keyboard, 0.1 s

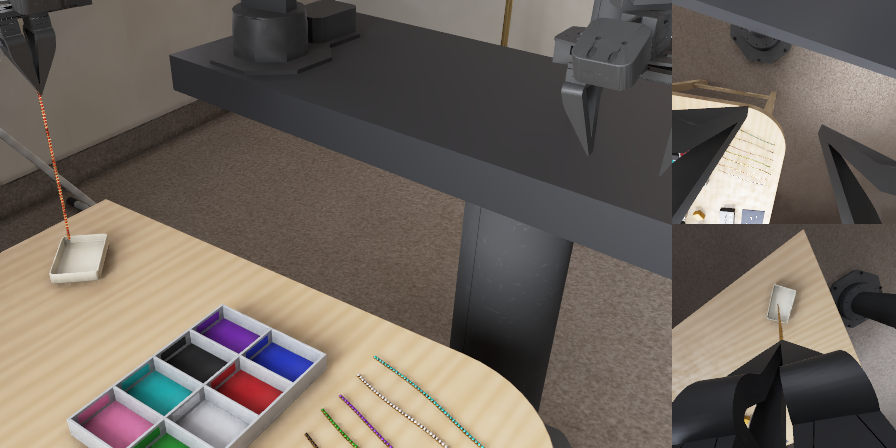R -335 287 762, 5 100 -1, 79 -3 61, 0. L 267 291 593, 3 100 1, 77 -2 -64, 66. Camera 533, 0 53 85, 100 0 0

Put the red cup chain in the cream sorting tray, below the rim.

R> a1 f1 s1
